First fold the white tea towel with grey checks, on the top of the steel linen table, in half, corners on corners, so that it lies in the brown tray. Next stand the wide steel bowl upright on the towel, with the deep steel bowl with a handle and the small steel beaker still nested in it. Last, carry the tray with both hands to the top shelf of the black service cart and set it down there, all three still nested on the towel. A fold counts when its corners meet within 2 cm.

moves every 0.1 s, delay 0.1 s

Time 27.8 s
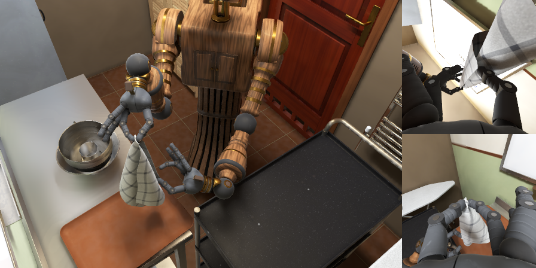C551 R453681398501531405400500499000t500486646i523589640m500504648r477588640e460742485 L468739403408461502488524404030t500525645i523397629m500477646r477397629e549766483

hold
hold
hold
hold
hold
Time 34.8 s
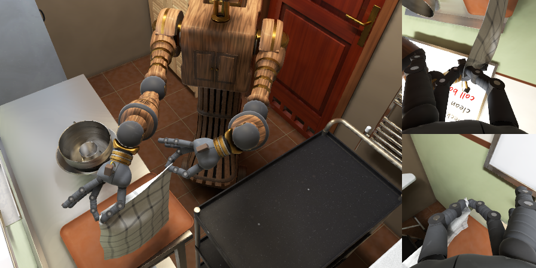C551 R434703349470541414405476522000t500486646i523588640m500504648r477588640e457710479 L480700384410541483529523407000t500502643i523415642m500490650r477415643e552725461

hold
hold
hold
hold
R502511499501497500500 L500507500501504498500
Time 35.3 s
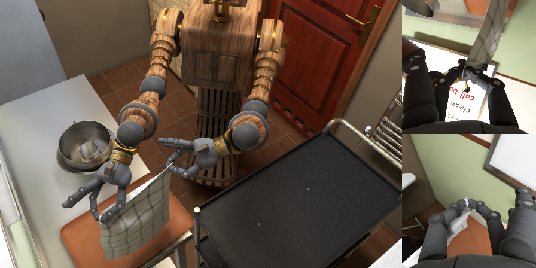C551 R434703349470541414405476522000t500486646i523588640m500504648r477588640e457710479 L480700384410541483529523407000t500501642i523415642m500490650r477415643e552725461

R502523498501494500500 L499516501502507496500
R497530502502493499500 L493521509502508495500
R491531509503494499500 L485523517501507495500
R484526518504496499500 L479521525501505496500
R480520525504498499500 L477518529502504498500
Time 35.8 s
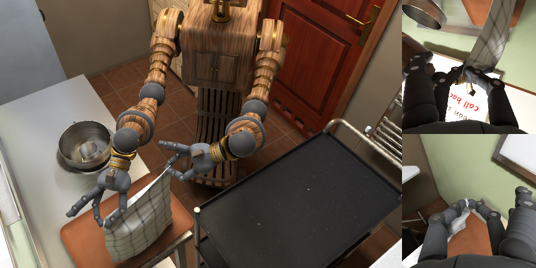C551 R433715350478544413404477512000t500486646i523588640m500504648r477588640e454721480 L477709387412547493520524405000t500501642i523415642m500490650r477415643e550725462

R478516528504500499500t500508497i500499500m500489495r500499500 L477519530503505499500
R479518528504500499500i500498501m500487494r500497501 L478521529504507499500
R478521527503500500500t500509496i500496502m500486493r500496502 L479525527506509500500
R478524527503501500500t500510496i500494503m500485493r500494503 L479527525507512500500
R478525526t500511495i500493503m500484492 L479528524508514501500
